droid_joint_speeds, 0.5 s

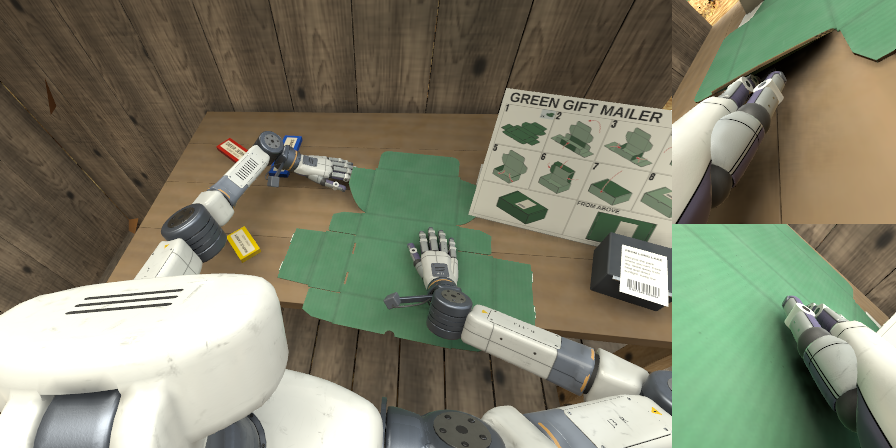R joints 44 67 -74 134 3 -64 81, 479 -223 758, 32 2 -95, 94 5 33, 28, tips 55 104 74, 28 141 99, 5 152 103, -18 145 97, -40 123 85. L joints 75 8 -71 22 120 -69 -83, 717 55 769, 4 -24 -97, -13 96 -24, 31, tips 56 -104 74, 28 -146 94, 4 -153 102, -18 -145 97, -40 -122 86. Torso joints 564. Base. Camera 44 -145 1533, 58 17 -80, 15 -98 -10

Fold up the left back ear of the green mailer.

[0.00, 0.00, 0.00, 0.00, 0.00, 0.00, 0.00, 0.86, 0.000, 0.000, 0.000, -0.001, 0.006, -0.005, 0.000, 0.000, 0.000, 0.000, 0.000, 0.000, 0.000, 0.000, 0.000, 0.06, -0.06, 0.07, -0.37, 0.00, -0.19, -0.24, 0.67, 0.000, 0.000, 0.000, -0.001, 0.003, 0.006, 0.000, 0.000, 0.000, 0.000, 0.000, 0.000, 0.000, 0.000, 0.000, 0.000, 0.000, 0.000, 0.000]
